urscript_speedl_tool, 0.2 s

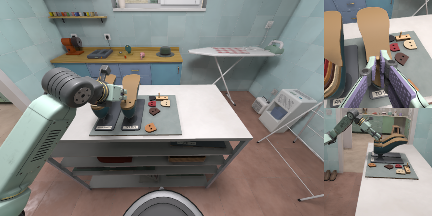R -173 285 414, 13 61 78, 99 1 -16, 6. Camera 1342, 0 66 75, 100 0 0

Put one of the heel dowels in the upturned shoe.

speedl(in_tool([-0.017, 0.002, 0.013, 0.00, 0.00, 0.00]), a=5)
rq_move(255)
